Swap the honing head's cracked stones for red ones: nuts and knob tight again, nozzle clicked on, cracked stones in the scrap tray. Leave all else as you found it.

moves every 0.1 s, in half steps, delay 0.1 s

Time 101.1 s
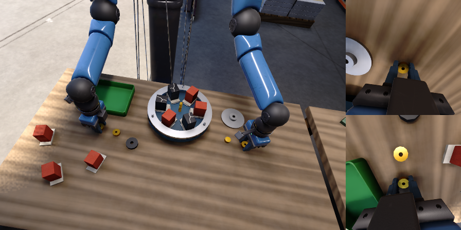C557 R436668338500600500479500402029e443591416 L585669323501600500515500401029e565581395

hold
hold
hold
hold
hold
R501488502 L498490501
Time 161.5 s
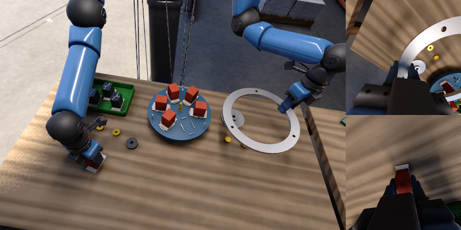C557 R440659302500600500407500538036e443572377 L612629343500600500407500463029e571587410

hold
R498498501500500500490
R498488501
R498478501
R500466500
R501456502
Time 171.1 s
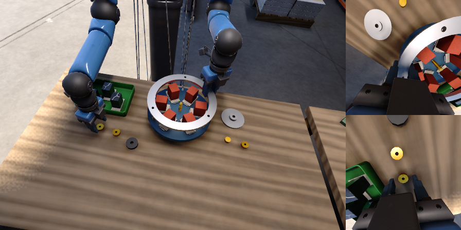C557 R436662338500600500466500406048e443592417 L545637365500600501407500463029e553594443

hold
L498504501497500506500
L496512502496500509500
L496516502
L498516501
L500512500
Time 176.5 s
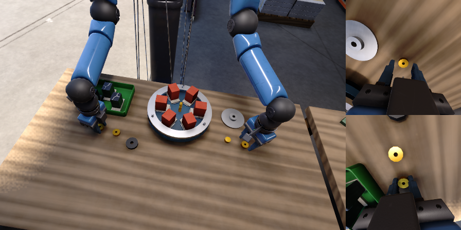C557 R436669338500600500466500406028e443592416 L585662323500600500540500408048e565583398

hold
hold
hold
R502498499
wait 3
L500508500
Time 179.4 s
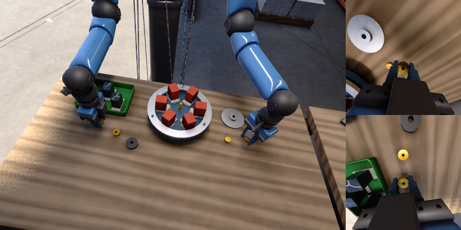C557 R440655338500600500489500401028e444592418 L581654324500600500550500413028e563584401

R584450508502402499500 L405442527501452502500
R602450510502400499500 L388442532501452502500
R611450512500398500500 L382448535503452501500
R611454512500398500500 L389456531501454502500
R609458511502398499500 L407468526500456500500
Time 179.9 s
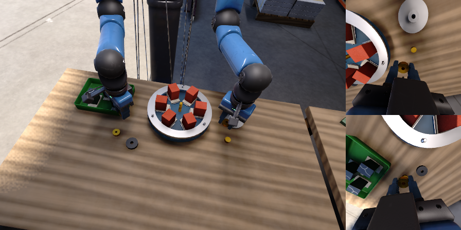C557 R466642341499600500574500433028e448592419 L554638332500600500582500443028e554589411

R602464510502402499500 L431480520501460502500
R585472506501408497500 L456494511501472502500
R565482506501418497500 L476506506501484502500
R540492503500440500500 L490520503500492500500
R520504503500462500500 L498528501
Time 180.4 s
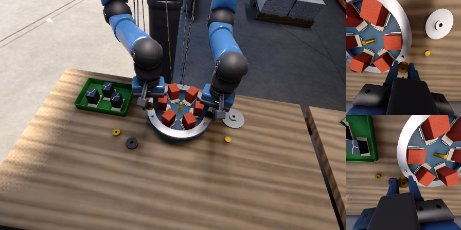C557 R488634343500600500599500512028e455591414 L540636336500600500594500467028e550590414

R507518501499482498500 L500528500
R503528501 L500520500
R500528500 L498512501
R498522501 L500506500
R498512501
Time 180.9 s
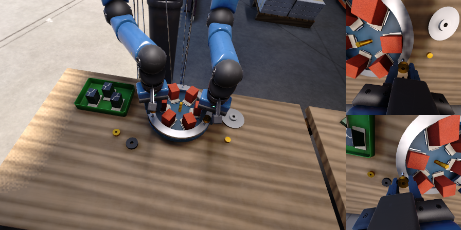C557 R490640343500600500597500524028e455591415 L540642336500600500594500467028e550591415

R500504500
R500500500
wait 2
R500506500 L498504501
R499514498 L497510499
R500520500501500502500 L497518499
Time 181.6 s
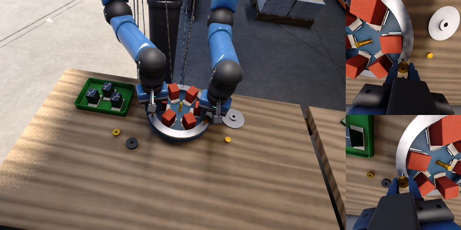C557 R490642343500600499597500523028e455591415 L540642336500600500594500467028e550591415

R500522500 L500522500
R500516500 L500516500
R498510501 L500510500
hold
hold
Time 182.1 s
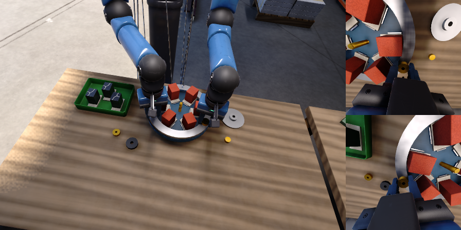C557 R490647343499600500597501523028e455591415 L540647336500600500594500467028e550591415

hold
R500506500 L501506502
R500512500500508500500 L501512502500508500500
R500510500500550500500 L500510500500548500500
R500504500500594500500 L498504501500592500500
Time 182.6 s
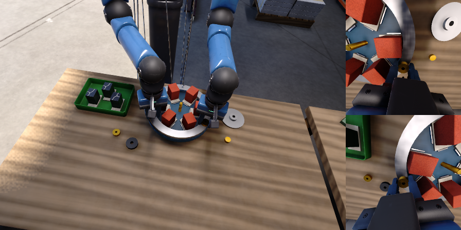C557 R490648343500600500598500521028e455591415 L540648336500600500594500465028e550591415

R500504500500612500500 L498504501500614500500
R500504500500616500500 L498504501500618500500
R500504500499618498500 L498504501500618500500
R500504500499620498500 L499502503500618500500
R500504500500620500500 L499502503500618500500
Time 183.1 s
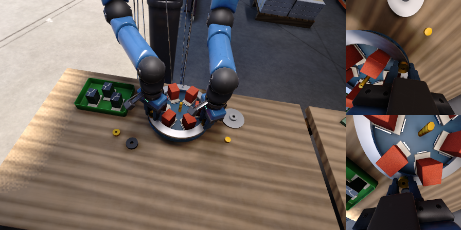C557 R489648343500600500571500430028e455591415 L540648336500600500522500402028e550591415

R500502500500618500500 L499502503500618500500
R502502499500618500500 L501502502500620500500
R502502499500618500500 L501502502500620500500
R502502499500618500500 L501502502500618500500
R502502499500618500500 L501502502500618500500
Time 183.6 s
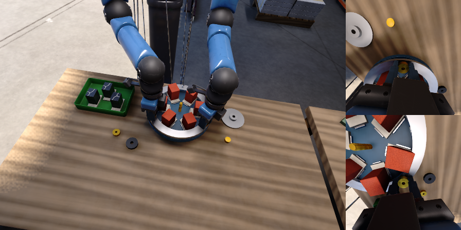C557 R489648343500600500468500405028e455591415 L540649336500600500422500437028e550591415

R502502499500620500500 L501502502500618500500
R502502499500620500500 L501502502500618500500
R502502499498618501500 L501502502499618498500
R502502499498618501500 L501502502499618498500
R502502499500618500500 L501500502501618497500
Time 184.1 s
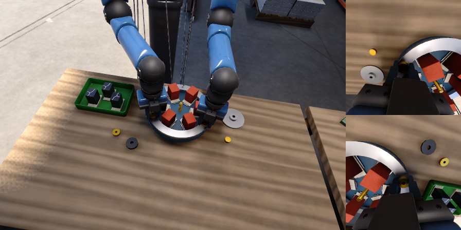C557 R490648343500600500401500486028e455591415 L540649336500600499409500541028e550591416

R502500499500618500500 L501500502501618497500
R501500497500618500500 L501500502500618500500
R501500497500618500500 L500500500500616500500
R501500497498618501500 L500500500499616498500
R499500498498618501500 L500500500499618498500
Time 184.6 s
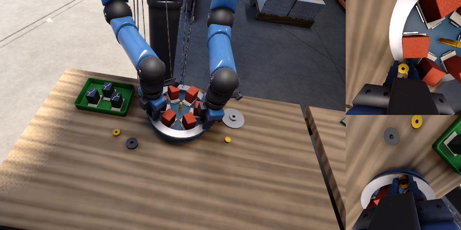C557 R490648343500600500443500582028e455591415 L540649336500600500496500600028e550591415

R500500500500618500500 L500500500500618500500
R500500500500616500500 L500500500500616500500
R500500500500616500500 L500500500500616500500
R500500500500610500512 L500500500500610500512
R500500500500568500500 L500500500500568500500
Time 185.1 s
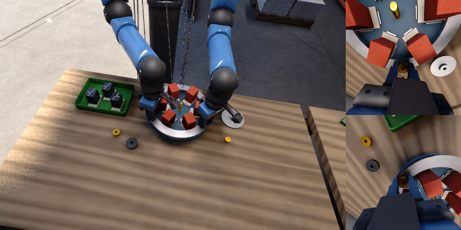C557 R490649343500600500548500587028e455591415 L540649336500600500588500548028e550591415

R500500500500524500500 L500500500500524500500
hold
hold
hold
hold
hold
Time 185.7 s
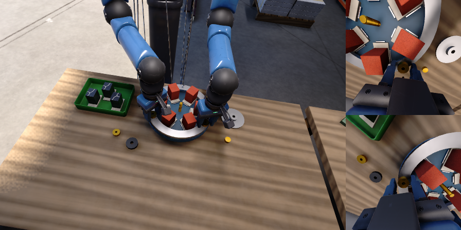C557 R490649343500600500573500569040e455591415 L540649336500600500598500519040e550591415

R500500500500452500500 L500498500500452500500
R500500500500404500500 L500500500500406500500
R500498500500388500500 L500500500500388500500
R500498500500388500500 L500500500500388500500
R500500500500388500500 L500498500500388500500
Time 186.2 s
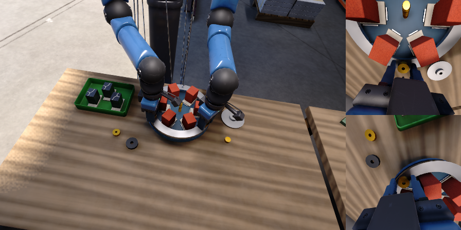C557 R490648343500600500514500599040e455591415 L540649336500600500565500576040e550591415

R500500500500386500500 L501498502500386500500
R500500500500386500500 L501500502500386500500
R500498500500388500500 L500500500500386500500
R500500500500388500500 L500500500500386500500
R500500500500386500500 L500500500500388500500
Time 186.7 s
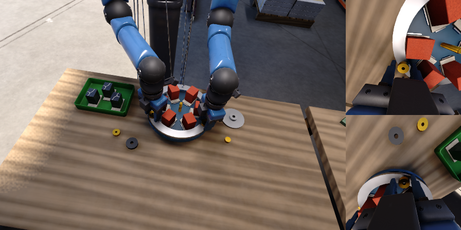C557 R490648343500600500420500560040e455591415 L540649336500600500464500593040e550591415

R498500501500386500500 L500500500500388500500
R498498501500386500500 L500498500500386500500
R500498500500388500500 L500498500500386500500
R500500500500388500500 L500498500500388500500
R500500500500386500500 L500500500501388502500
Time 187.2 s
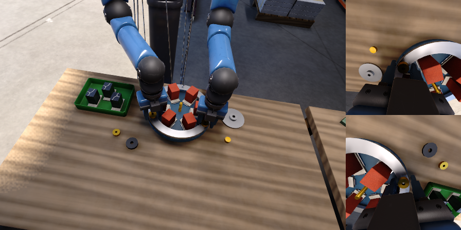C557 R490648343500600500409500458040e455591415 L540649336500600500401500513040e550591415

R500500500500386500500 L500500500501386502500
R500498500500388500500 L500500500500386500500
R500498500500388500500 L498498501500388500500
R500500500500386500500 L499498503500388500500
R498500501500386500500 L501500502500386500500
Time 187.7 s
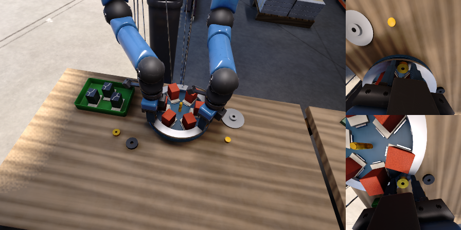C557 R490648343501600500493500400040e455591415 L540648336500600500440500420040e550591415

R498498501498388501500 L500500500500386500500
R500498500498396501477 L500500500500394500477
R500500500500434500500 L500498500500436500500
R500500500500476500500 L500498500500478500500
hold
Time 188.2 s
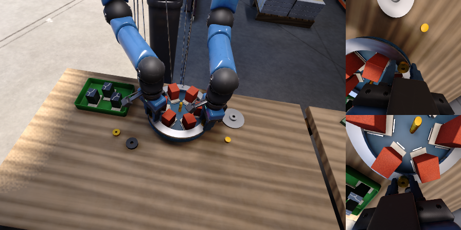C557 R489648343500600500569500427029e455591415 L540648336500600500519500402040e550591415

L500500500
hold
hold
hold
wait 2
R502500499500508500500 L500500500500508500500
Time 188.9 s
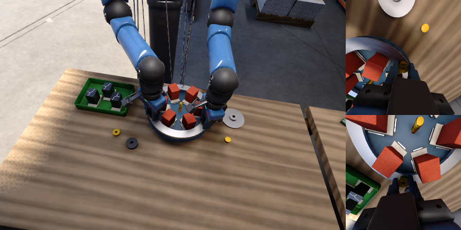C557 R489648343500600500569500428028e455591415 L540648336500600500519500402028e550591415

R502500499500548500500 L500500500500548500500
R502500499500590500500 L500500500500590500500
R502500499500610500500 L500500500500608500500
R502500499500614500500 L500500500500612500500
R504500498500614500500 L500500500500614500500
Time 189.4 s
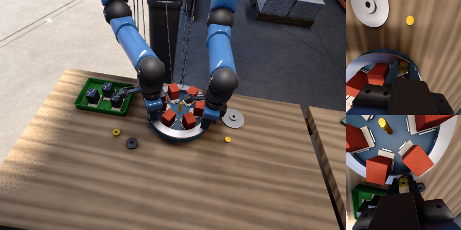C557 R489648343500600500520500402028e455591415 L540648336500600500464500407028e550591415

R503500496500614500500 L500500500500614500500
R503500496500614500500 L500500500500612500500
R503500496500614500500 L500500500500612500500
R502500495500616500500 L500500500500614500500
R502500495498616501500 L500500500500614500500
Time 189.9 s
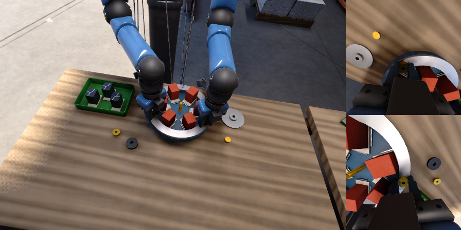C557 R489648344500600501424500435028e455591415 L540649336500600500401500487028e550591415

R501500493498614501500 L500500500500614500500
R501500493498616501500 L500500500500614500500
R499500494498616501500 L500500500500612500500
R499500494498614501500 L500500500500612500500
R499500494498614501500 L500500500500614500500
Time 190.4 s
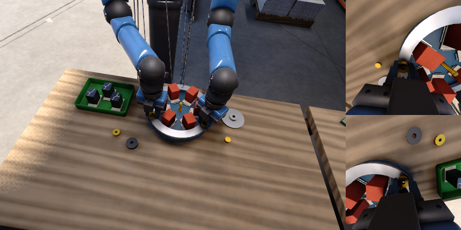C557 R490648344500600501407500536028e455591415 L540649336500600500441500581028e550591415

R497500495498616501500 L500500500499614498500
R497500495498616501500 L502500499499614498500
R495500496499614503500 L502500499500612500500
R495500496499614503500 L502500499500612500500
R495500496499614503500 L500500500500612500500
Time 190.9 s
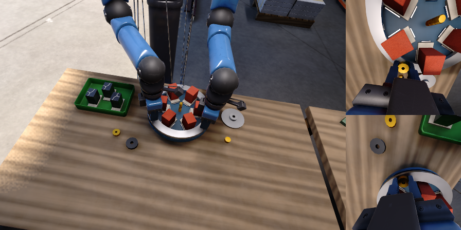C557 R490649343501600500487500599028e455591415 L540649336500600500543500590028e550591415

R496500497501616502500 L500500500500614500500
R495500498501608502512 L500500500500606500512
R495500498501568502500 L500500500500566500500
hold
R498500501500504500500 L500500500500504500500
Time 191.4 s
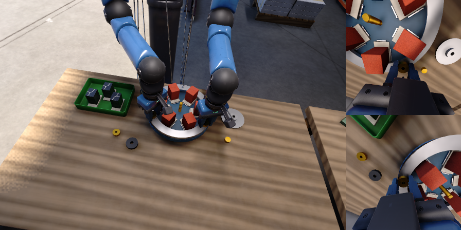C557 R490649343500600500571500570036e455591415 L540649336500600500598500521028e550591415

hold
hold
hold
hold
hold
R500500500500452500500 L500500500498452501500
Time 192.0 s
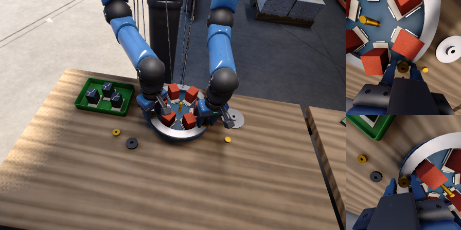C557 R489649343500600500572500569040e455591415 L540649336500600500598500519040e550591415

R500500500500406500500 L502500499497404499500
R500498500500390500500 L502500499500388500500
R500498500500386500500 L500500500500388500500
R500500500500386500500 L500500500500388500500
R500500500500388500500 L498500501500386500500
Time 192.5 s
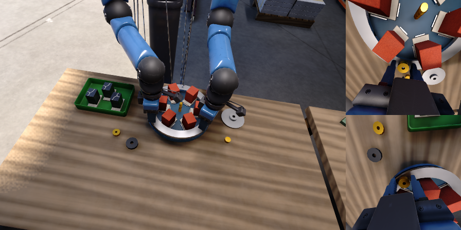C557 R489649343500600500493500600040e455591415 L540649336500600499548500588040e550591415

R500500500500388500500 L500498500500386500500
R500500500500386500500 L501498502500386500500
R500500500500386500500 L501500502500386500500
R500498500500388500500 L500500500501388502500
R500498500500388500500 L500498500501388502500
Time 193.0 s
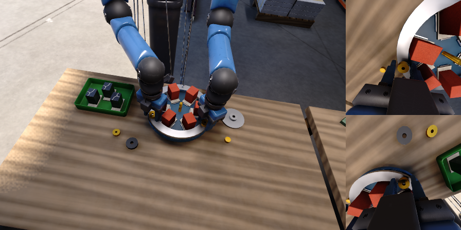C557 R489649343500600500409500542040e455591415 L540649336501600500445500584040e550591416

R500500500500386500500 L500498500500386500500
R500500500500386500500 L500500500500386500500
R501500502500386500500 L498500501500386500500
R501500502500388500500 L500500500500388500500
R500500500500388500500 L500500500500388500500
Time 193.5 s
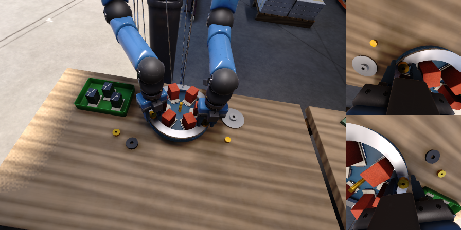C557 R490649343501600500420501440040e455591415 L540649336500600500400500492040e550591415

R500498500498386501500 L500500500500388500500
R500498500498386501500 L500498500500386500500
R500500500500388500500 L500498500500386500500
R500500500500388500500 L500500500500388500500
R498500501500388500500 L500500500500388500500
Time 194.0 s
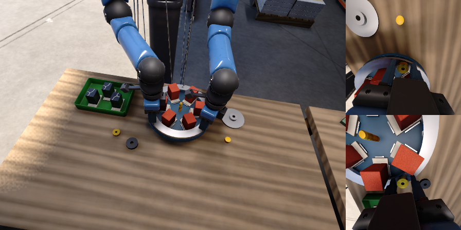C557 R490649343500600500514500401040e455591415 L540649336500600501459500409040e550590415

R498500501500394500477 L500500500498394501477
R500500500500434500500 L498500501498434501500
R501498502500476500500 L499500503500478500500
hold
R500500500 L500498500
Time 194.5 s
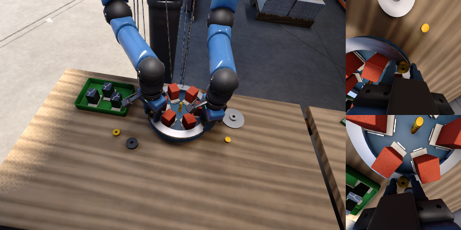C557 R490649343500600500569500428036e455591415 L540649336500600500519500402036e550591415

L500498500500500500500
R502500499500510500500 L500498500500508500500
R502500499500548500500 L500498500500548500500
R502500499500590500500 L500498500500590500500
R501500497500610500500 L500498500500608500500
